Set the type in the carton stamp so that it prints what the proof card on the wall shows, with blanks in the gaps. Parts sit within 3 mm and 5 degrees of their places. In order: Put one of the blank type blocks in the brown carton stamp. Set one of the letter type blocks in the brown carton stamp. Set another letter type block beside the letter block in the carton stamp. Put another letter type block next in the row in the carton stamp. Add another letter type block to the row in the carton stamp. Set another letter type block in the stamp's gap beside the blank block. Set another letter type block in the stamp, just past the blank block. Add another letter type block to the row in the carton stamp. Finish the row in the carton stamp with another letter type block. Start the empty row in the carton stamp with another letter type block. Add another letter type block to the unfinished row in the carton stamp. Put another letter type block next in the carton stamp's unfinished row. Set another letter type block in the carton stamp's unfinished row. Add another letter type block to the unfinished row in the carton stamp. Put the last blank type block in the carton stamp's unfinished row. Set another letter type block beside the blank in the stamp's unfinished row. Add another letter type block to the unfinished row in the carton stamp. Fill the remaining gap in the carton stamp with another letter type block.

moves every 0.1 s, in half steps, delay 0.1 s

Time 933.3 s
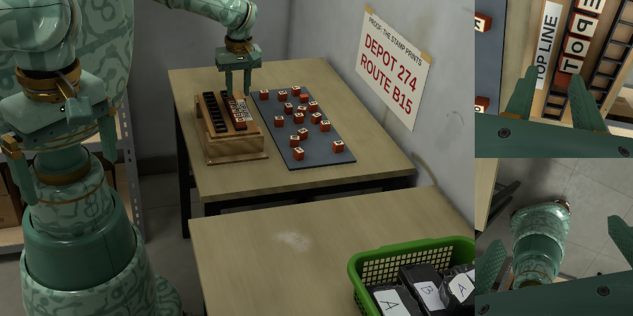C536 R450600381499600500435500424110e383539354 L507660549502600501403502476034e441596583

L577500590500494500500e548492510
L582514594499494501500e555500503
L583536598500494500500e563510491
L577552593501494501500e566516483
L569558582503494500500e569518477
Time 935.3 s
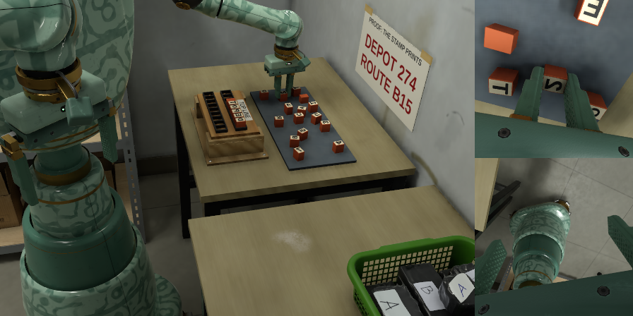C536 R450600381499600500435500424110e383539354 L539680586502600501406502467023e470601577

L499486501
L499464501
L497440497500488500500
L488424492499464501500
L477418481497434500500
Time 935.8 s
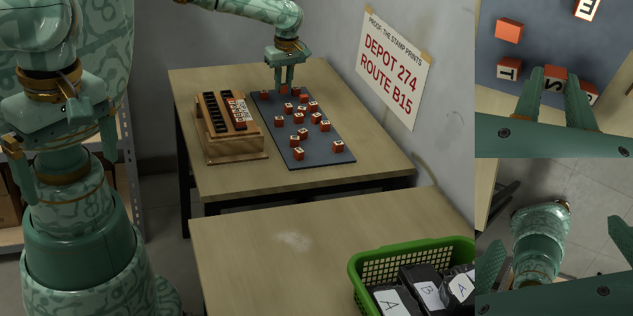C536 R450600381499600500435499424110e383539354 L538672585502600501408502461023e467598580

L461422468497406500500e451488520
L448438459499388501500e447494513
L442458453497382503500e446498507
L441478452497380503500e449502501
L439492451497380503500e449506496
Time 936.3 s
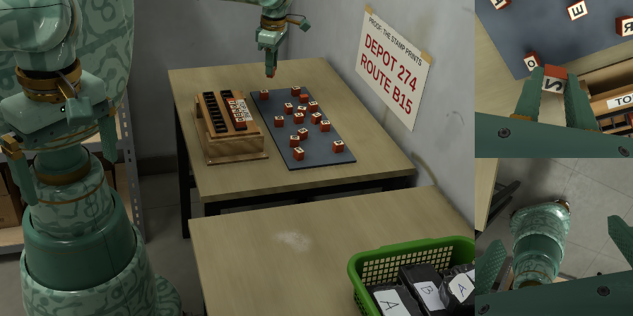C536 R450600381499600500435500424110e383539354 L527656576502600501474501404023e455595585

L438498449499380501500e449510490
L436500451499380501500e447512486
L436500451499380501500e449514482
L438500449499382501500e447514477
L442502453499382501500e450518472
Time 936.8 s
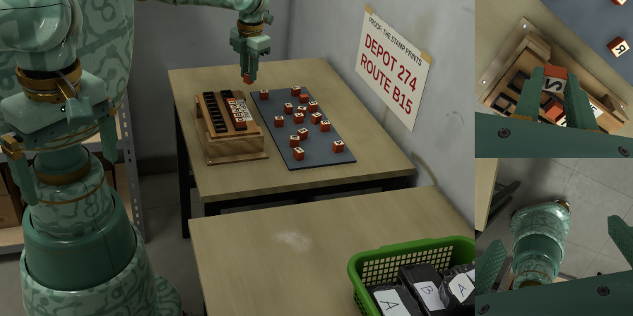C536 R450600381499600500435499424110e383539354 L510655563501600501573500431023e441598582

L449506457499380501500e454520467
L460508467499392501500e462522464
L473508477500414503500e472520468
L483508486501442501500
L493504493500472500500
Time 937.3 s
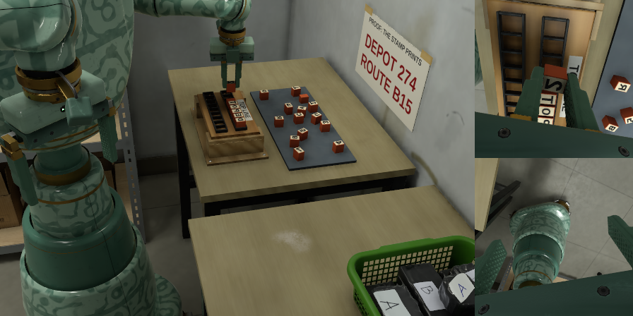C536 R450600381499600500435500424110e383539354 L500657555500600500599500516023e430603574

hold
hold
L500518500
L500534500
L499536499501500501500
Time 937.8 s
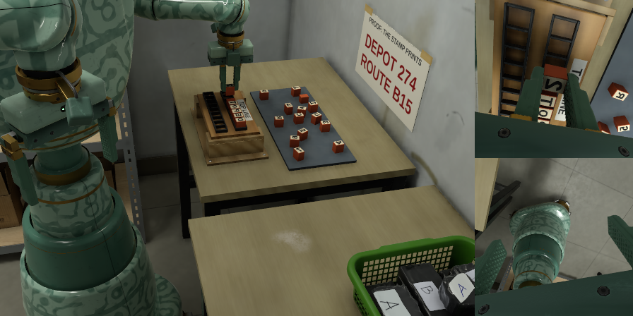C536 R450600381499600500435500424110e383539354 L499660554500600500597500523023e428604572

L499528499
L500518500
L499514499
hold
hold
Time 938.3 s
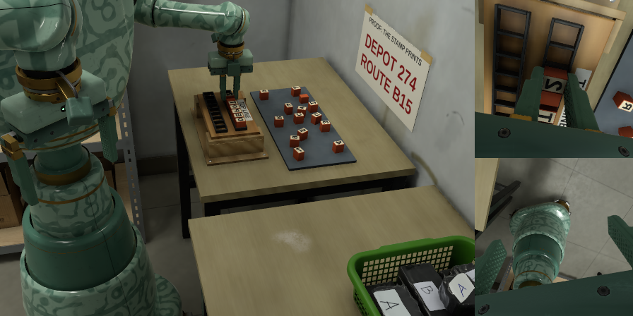C536 R450600381499600500435500424110e383539354 L499666554500600501597500523023e428606569

hold
L499500499499500501511
hold
hold
hold
L500486503
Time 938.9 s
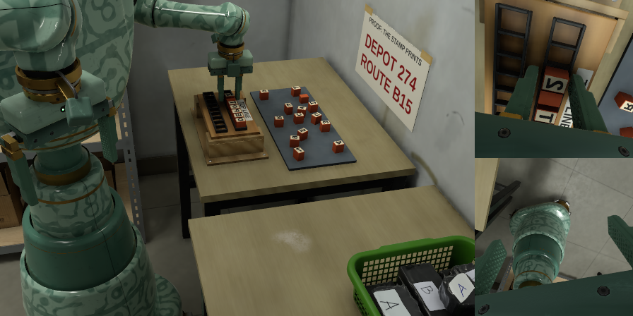C536 R450600381499600500435500424110e383539354 L499666554499600500597501523034e428606569

L500464503
L506460494500508500500
L519474483499522499500
L541490462499540499500
L565498440500558500500e588520503
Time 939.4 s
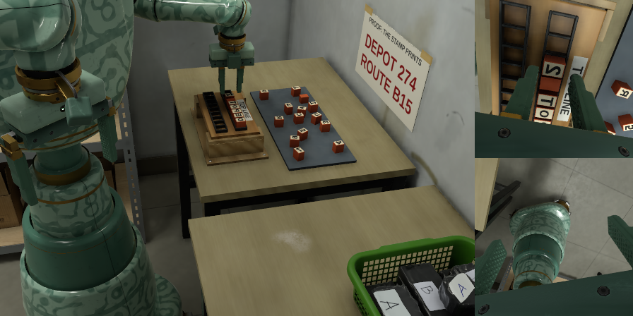C536 R450600381499600500435500424110e383539354 L501660552499600500599500516034e431604572

L584500420500568500500e616524494
L594500410499572499500e631520484
L599512407499572499500e629520466
L599536404497572500500e620524440
L597550407497572500500e606522427
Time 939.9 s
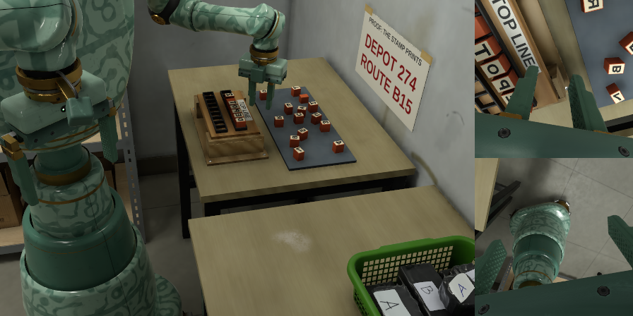C536 R450600381499600500435499424110e383539354 L522660532500600501591501458034e460610569

L588554416499572499500
L569548433497564497500
L547538454497552497500
L526526472497534497500
L510512487499516499500
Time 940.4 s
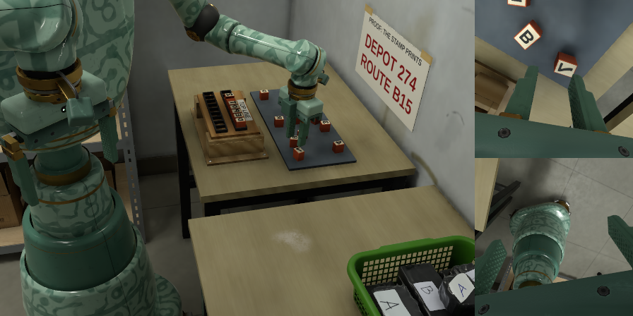C536 R450600381499600500435499424110e383539354 L542673514499600501553501415034e482613553

L501502496499504499500
L499500499
hold
L499510501
L500528503501498499500
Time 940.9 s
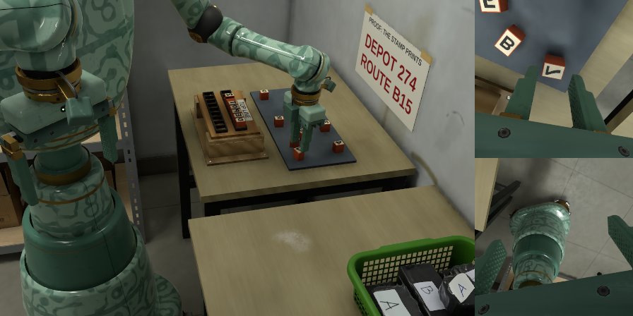C536 R450600381499600500435500424110e383539354 L544674512500600500546500411034e483613551

L500534503503498497500
L499524501
L500512500500500500466
hold
L500500500500500500500
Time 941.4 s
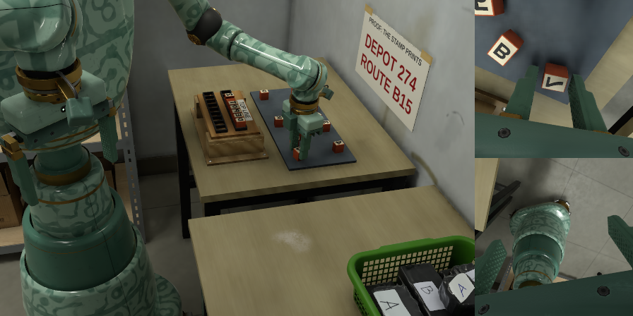C536 R450600381499600500435500424110e383539354 L544680512501600501547501412030e482614549

hold
L500486500
L500464500
L494440506500510500500
L485424519500526500500
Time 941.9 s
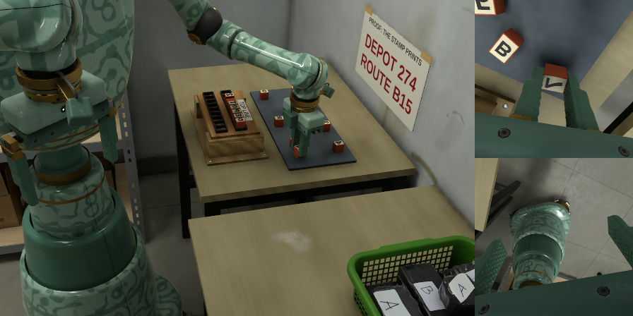C536 R450600381499600500435500424110e383539354 L544677512501600501547501412023e482613550

L466420536500546500500
L446422557500566503500e474458588
L430438574500578503500e454452597
L420458584500582503500e433452594
L413478589501584501500e413456583
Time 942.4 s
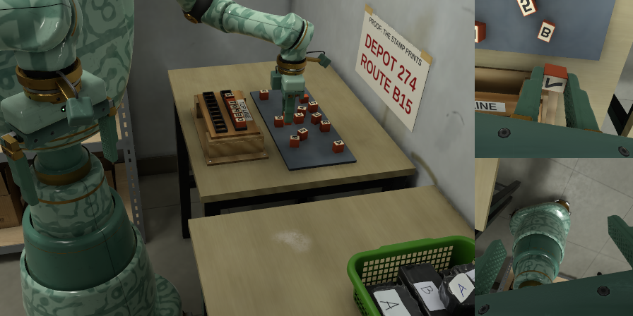C536 R450600381499600500435500424110e383539354 L534658523502600501504501400023e477605569

L413490589501584501500e401460566
L415498590501584501500e391462554
L415500590500584500500e385458543
L420502584501582499500e390454531
L427504577503584500500e401458520
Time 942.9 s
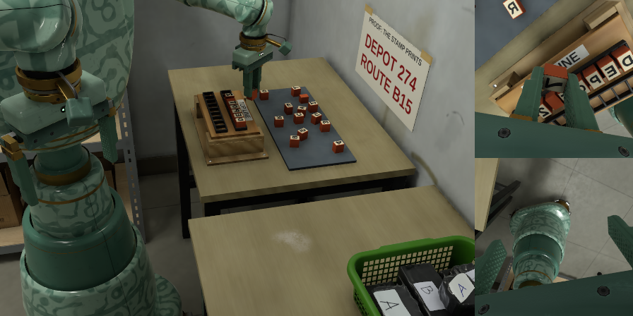C536 R450600381499600500435500424110e383539354 L512655545502600500434501425023e450594586

L442508561503576500500e414484495
L460510542500562500500e429512474
L477508522500540500500e451522470
L489504509500520500500e481514482
hold
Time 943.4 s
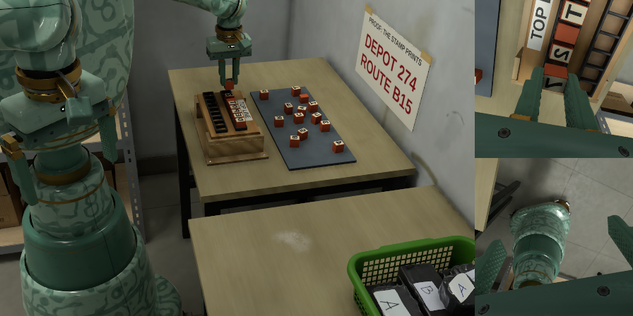C536 R450600381499600500435500424110e383539354 L498657559502600500403502475023e430591584

hold
hold
L499518499
L497534500501500499500
L499536501
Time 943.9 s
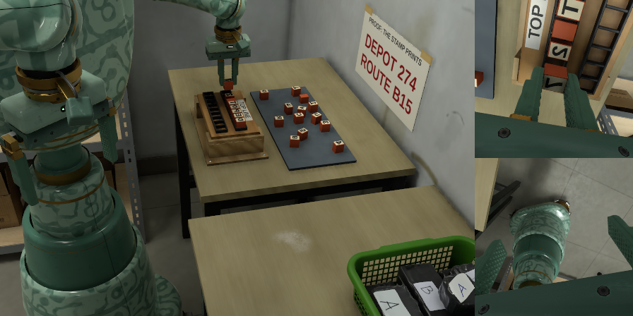C536 R450600381499600500435500424110e383539354 L498659559502600500403502478023e429592583

L500528500
L500520500
L500512500
hold
hold
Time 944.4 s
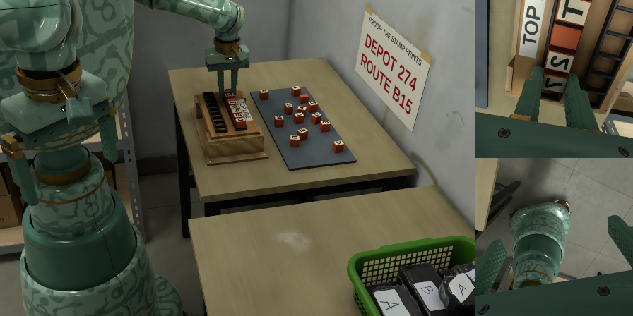C536 R450600381499600500435500424110e383539354 L498666560502600501403502478023e428596580

L500500500
hold
L500500500500500500511
hold
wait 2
L500496500
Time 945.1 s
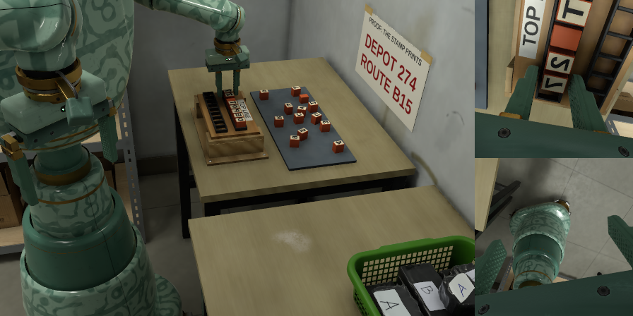C536 R450600381499600500435500424110e383539354 L498666560502600501403502478034e428596580

L500476500
L501458499
L511466494e514492511
L529484487500498500500e534508505
L559496470499496501500e568522501
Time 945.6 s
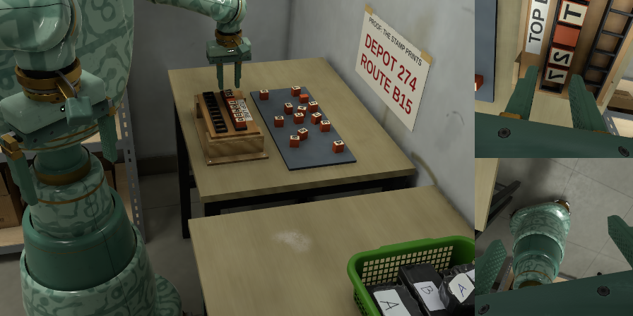C536 R450600381499600500435500424110e383539354 L500660559503600501403503478034e430593582

L582500457e599528497
L600502446501496501500e619530491
L607500442e625526481
L610498442500496500500e625520470
L612498441e619516459
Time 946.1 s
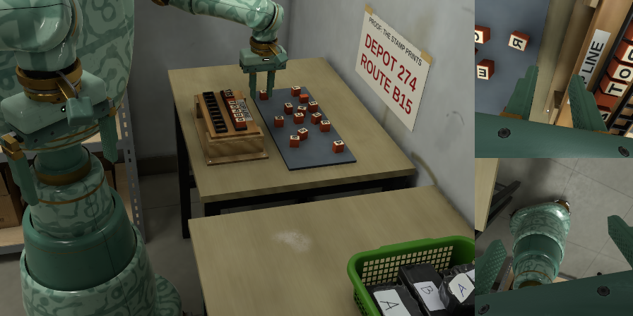C536 R450600381499600500435499424110e383539354 L523660546501600501403502474034e455600581

L610500439497496500500e615514449
L610504439e609512435
L610524439500496500500e598516417
L610544439e592518397
L600556444499498499500
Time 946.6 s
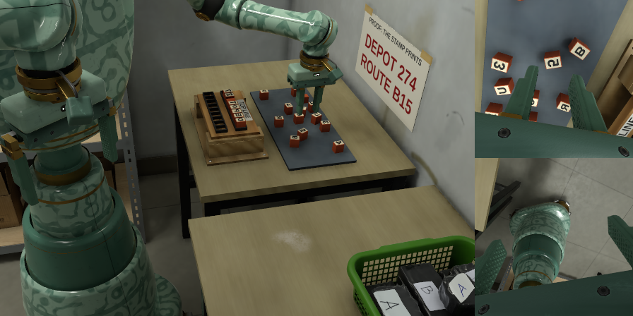C536 R450600381499600500435499424110e383539354 L552663531500600501404500470034e485604565

L586554450499498499500
L561546462
L539534474500498497500
L519518485
hold
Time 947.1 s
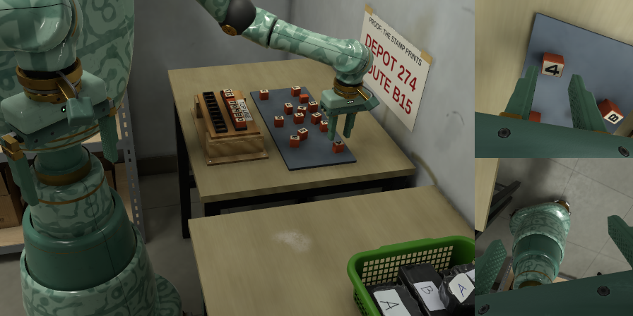C536 R450600381499600500435499424110e383539354 L570674521499600500405499468034e502603542

L499502499
hold
hold
hold
L499518501499500499500
L500534503500498497500
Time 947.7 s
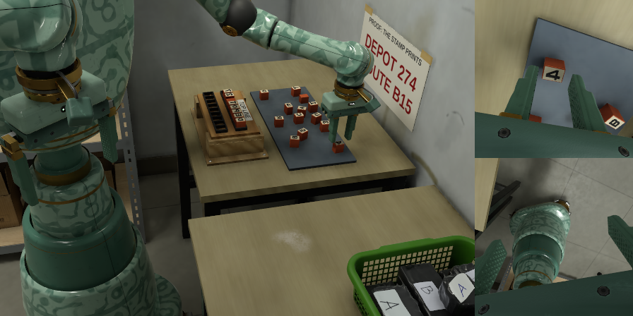C536 R450600381499600500435500424110e383539354 L570674521500600500405500468034e502603541

L500532503
L500518500500498497466
hold
L497502500500500500500
hold
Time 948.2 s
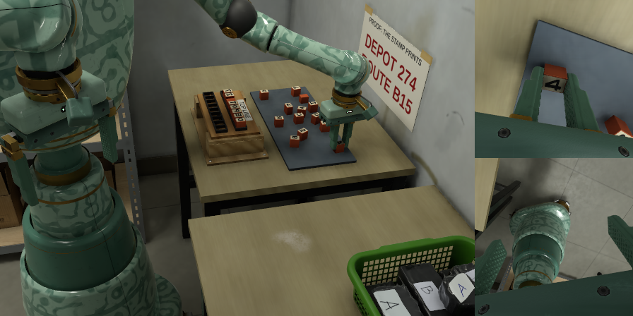C536 R450600381499600500435500424110e383539354 L570680521502600500406502467023e502604539

L499498501
L499478501
L497454503
L486432509
L468420519500502500500
